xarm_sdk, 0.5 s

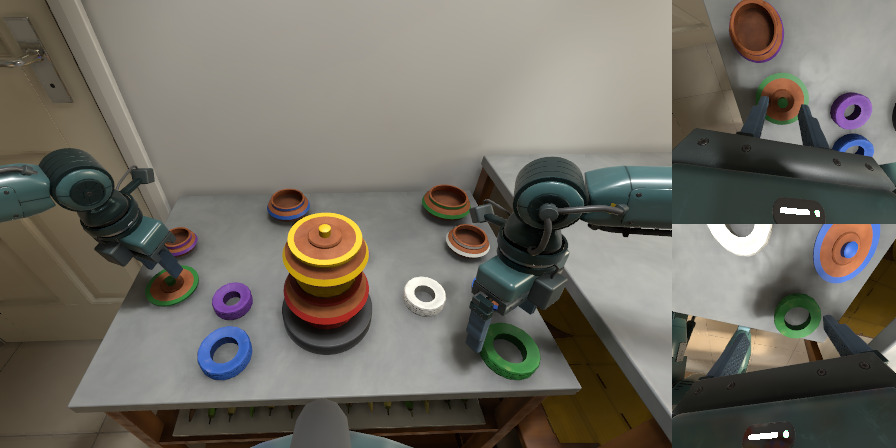R 356 -247 81, -12 -6 -99, 49 -87 0, 104. L 495 281 63, 19 -8 -98, -38 -92 0, 42. Base. Camera 113 -3 492, 74 -3 -67, -4 -100 0
right.set_servo_cartesian([356.4, -246.6, 81.3, -180.0, 7.6, 29.1])
right.set_gripper_position(800)
left.set_servo_cartesian([495.4, 281.0, 63.0, -179.9, -12.0, -22.5])
left.set_gripper_position(327)
base.move(0.0, 0.0, 0.0)

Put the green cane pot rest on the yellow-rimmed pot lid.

right.set_servo_cartesian([348.8, -276.2, 57.4, -180.2, 10.2, 30.1])
left.set_servo_cartesian([495.4, 281.1, 62.9, -179.9, -12.0, -22.5])
